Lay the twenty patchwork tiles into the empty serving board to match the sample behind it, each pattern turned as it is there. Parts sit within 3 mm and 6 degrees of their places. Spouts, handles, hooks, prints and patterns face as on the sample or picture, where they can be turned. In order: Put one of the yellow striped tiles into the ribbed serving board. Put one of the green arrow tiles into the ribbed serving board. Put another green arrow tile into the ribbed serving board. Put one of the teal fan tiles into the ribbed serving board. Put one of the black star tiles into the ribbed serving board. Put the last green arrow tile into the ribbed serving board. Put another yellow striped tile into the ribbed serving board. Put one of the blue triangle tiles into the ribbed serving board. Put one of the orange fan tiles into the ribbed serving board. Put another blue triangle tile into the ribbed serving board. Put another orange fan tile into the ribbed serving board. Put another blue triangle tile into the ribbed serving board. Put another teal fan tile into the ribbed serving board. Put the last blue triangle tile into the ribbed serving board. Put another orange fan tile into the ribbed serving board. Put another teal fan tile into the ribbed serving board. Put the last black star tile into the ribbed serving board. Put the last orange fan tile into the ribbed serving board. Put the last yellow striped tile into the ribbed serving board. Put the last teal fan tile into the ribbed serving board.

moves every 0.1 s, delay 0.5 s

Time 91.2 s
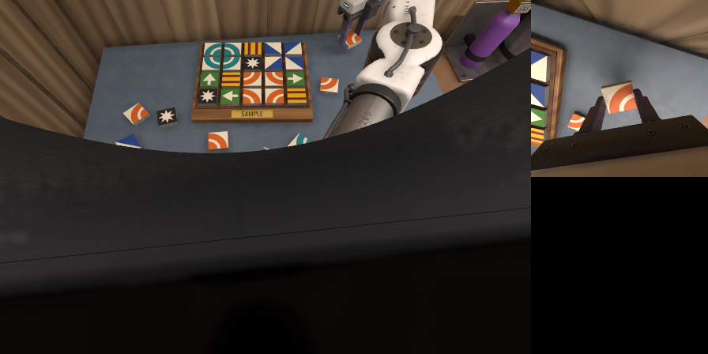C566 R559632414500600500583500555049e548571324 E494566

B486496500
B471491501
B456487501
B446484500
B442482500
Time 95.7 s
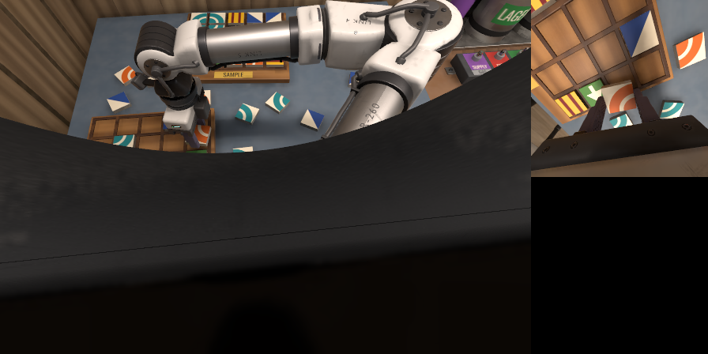C566 R455632327500600500508499600049e544563326 E494566

R496507497500496501500
R499505499500498500500
R500503500
hold
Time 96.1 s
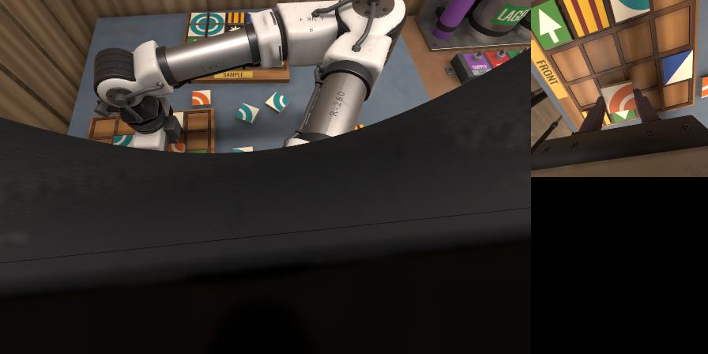C566 R444634318501600500494500600049e532565333 E494566

hold
R500500500
hold
hold
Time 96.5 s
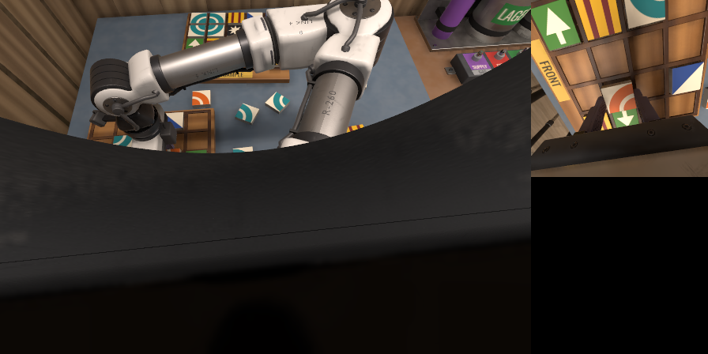C566 R443636317500600500490500600049e531567333 E494566

hold
hold
R501500500
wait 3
R500502500
R500504500
R500507500
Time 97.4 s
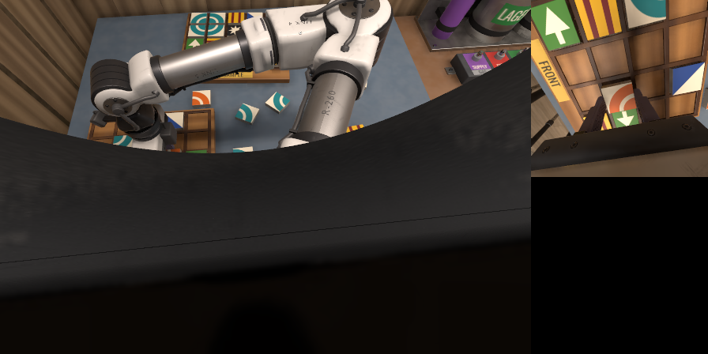C566 R443637317500600500491500600049e531567333 E494566

R500508500
R500508500
R500507500
hold
hold
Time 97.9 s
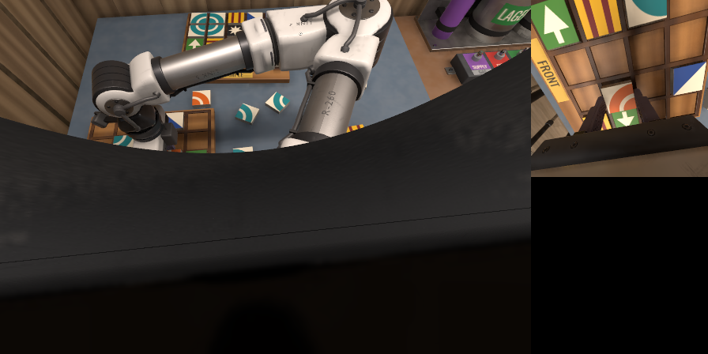C566 R443638317500600500491500600049e531567333 E494566

E501498
E507483
E517460
E524442
